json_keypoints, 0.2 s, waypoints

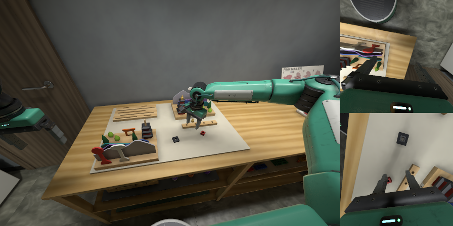R 575 -216 107, 0 1 -100, 82 57 0, 53. L 431 364 255, 0 0 -100, 0 100 0, 110. Base. Head -9 39. Camera 139 -13 567, 76 -12 -63, -16 -99 0
{"right": {"points": [575.7, -216.9, 227.4, 545.6, -236.5, 107.3, 605.2, -194.6, 107.6]}, "left": {"points": [431.2, 364.3, 375.0, 431.4, 428.9, 254.8, 431.5, 298.9, 255.2]}, "base": [0.0, 0.0, 0.000], "head": [-0.161, 0.681]}

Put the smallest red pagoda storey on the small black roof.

{"right": {"points": [573.6, -260.2, 207.4, 545.4, -282.7, 87.3, 600.5, -235.1, 87.6]}, "left": {"points": [431.3, 364.2, 375.1, 431.4, 428.9, 255.0, 431.5, 298.9, 255.2]}}
